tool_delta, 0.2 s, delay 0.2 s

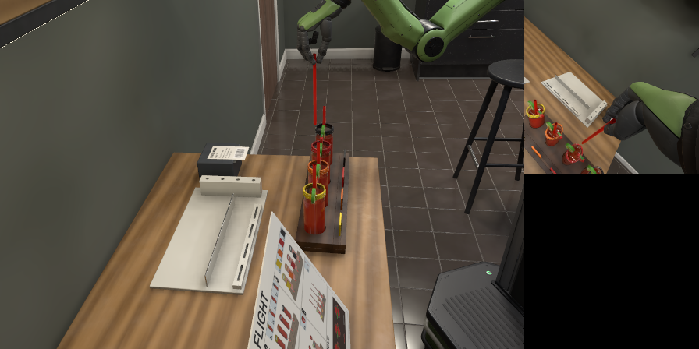R 107 410 1143, 1 100 -6, -100 1 -10, 0, tips 15 38 124, 24 54 125, 6 52 126, -10 40 65. Base. Camera 1644, -3 55 84, 100 6 0

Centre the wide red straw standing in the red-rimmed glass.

R502494554502496493500t500501500i500499500m500499500r500500500 B500500500
